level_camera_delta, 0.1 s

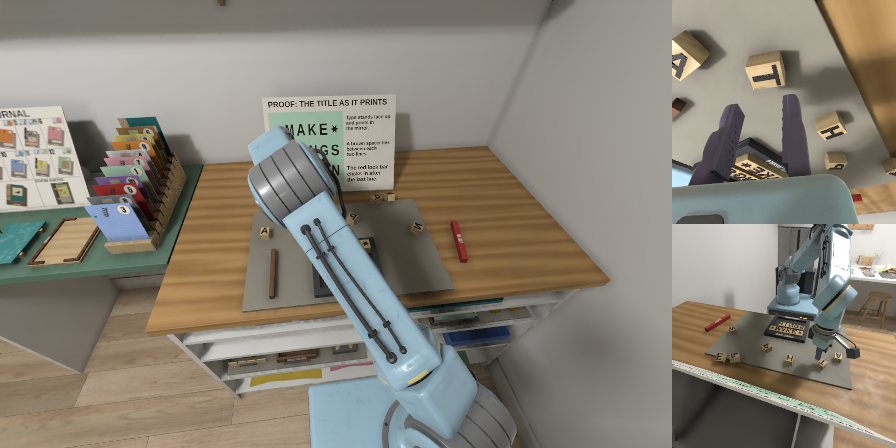R -141 554 598, 0 100 -1, 30 1 95, 36. Camera 620, 0 72 69, 100 0 0

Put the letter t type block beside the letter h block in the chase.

R491506507501502500500
